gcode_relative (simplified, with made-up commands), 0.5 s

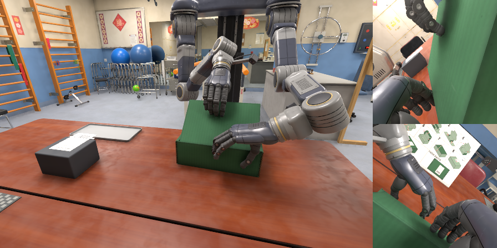R 450 1 872, 16 -1 -99, 99 -5 16, 52, tips 15 11 124, 21 79 125, 4 78 125, -12 78 121, -27 80 109. L 573 40 778, -4 -35 -94, 11 93 -35, 60, tips 15 -9 124, 21 -84 125, 4 -85 125, -12 -84 122, -28 -86 109. Base. Camera 1011 24 1052, -90 -22 -38, -24 97 -2

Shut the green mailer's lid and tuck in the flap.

T1 G91 G1 X-4.9 Y0.2 Z-8.6 A0.1 B-4.5 C0.1 S34.0
T1 M100 (thumb) -0.1 4.5 -1.0
T1 M100 (index) 0.0 -2.0 -1.0
T1 M100 (middle) 0.0 -1.0 -1.0
T2 G91 G1 X0.0 Y0.0 Z0.0 A0.0 B0.0 C0.0 S60.1
